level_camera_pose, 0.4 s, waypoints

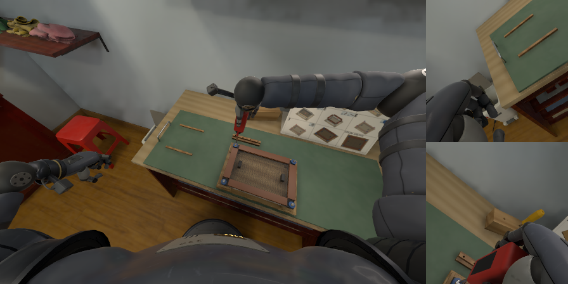R 108 409 396, 0 100 0, 34 0 94, 36, tips 15 21 124, 20 71 126, 4 71 125, -13 68 122, -28 67 109. L -404 499 212, 1 100 0, -29 0 -96, 8, tips 17 -30 107, 18 -63 108, 6 -44 74, -10 -40 66, -21 -39 59. Base. Head 0 55. Camera 1456, 0 82 57, 100 0 0
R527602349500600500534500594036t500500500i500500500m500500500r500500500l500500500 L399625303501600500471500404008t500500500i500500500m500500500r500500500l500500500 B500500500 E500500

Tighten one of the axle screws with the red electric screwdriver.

R527605349500600500534500594021t501541484i500476492m501488496r501495499 Ll500499500
